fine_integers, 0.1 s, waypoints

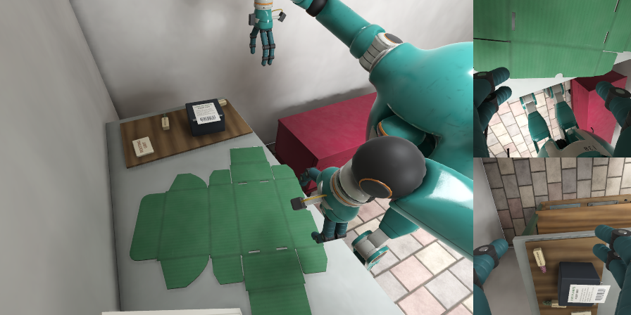R 363 -470 211, 0 0 -100, 0 100 0, 95, tips 0 -58 146, 12 54 147, -12 54 147. L 517 99 119, -9 -37 -92, -15 -91 38, 95, tips 0 58 146, 12 -54 147, -12 -54 147. Base. Camera 768 291 530, -27 -66 -70, -92 38 0
36337,-47017,21090,14,31405,14,9539,0,-5849,14583,1152,5401,14685,-1152,5401,14685,51743,9927,11874,27417,-2312,-813,9481,0,5807,14600,1151,-5384,14692,-1151,-5384,14692,0,0,0

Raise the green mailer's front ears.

36348,-46963,21109,12,31411,-7,7526,0,-4983,14588,1151,3983,14687,-1152,3983,14687,53509,16546,8454,25432,-3249,-1205,7491,0,4943,14600,1152,-4003,14689,-1151,-4003,14688,43,10,5
